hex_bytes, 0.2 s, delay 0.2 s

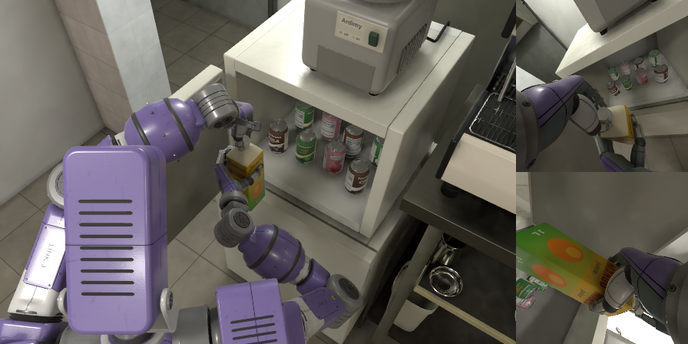R -50 865 746, 57 6 82, -82 1 57, 55, tips 15 10 124, 21 80 125, 5 80 125, -12 81 121. L -55 775 738, 0 100 0, -26 0 -96, 23, tips 16 -27 124, 21 -66 125, 3 -63 125, -12 -60 122. Camera 1155, -2 77 63, 100 3 0

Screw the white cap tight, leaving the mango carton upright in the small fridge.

7FF8147F45C27F57DB9378008008008008008008008008008008008008037F88058017FE93BE99800800800800800800800800800800800800
